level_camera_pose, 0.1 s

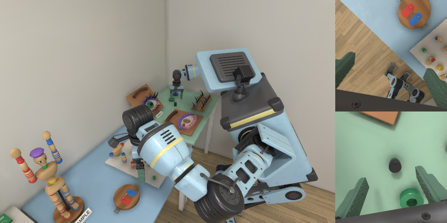R 71 679 1317, 0 100 0, -99 0 -11, 76. L -94 495 429, -1 100 0, -9 0 100, 110. Base. Camera 1492, 0 53 85, 100 1 0
R518670579500600500401500489076 L476624357499600500491500600110 B500500500

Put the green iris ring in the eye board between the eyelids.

R512671592500600501402500478076 L477624357
